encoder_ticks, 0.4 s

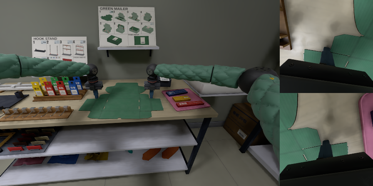R joints 98 35 -101 87 96 -84 56, 882 -153 12, 1 0 -100, -7 -100 0, 0. L joints 111 36 -123 83 109 -72 35, 913 258 12, 0 0 -100, -8 -100 0, 0. Torso joints 451. Base. Head -5 29. Camera 155 -7 457, 87 -7 -49, -8 -100 0
3161,2443,902,3042,3137,1097,2685,0,3309,2455,651,2989,3293,1225,2443,0,451,0,0,2048,1995,2374

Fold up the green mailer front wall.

3159,2447,907,3049,3139,1093,2638,0,3329,2487,643,3061,3278,1232,2531,0,452,0,0,2048,1995,2373
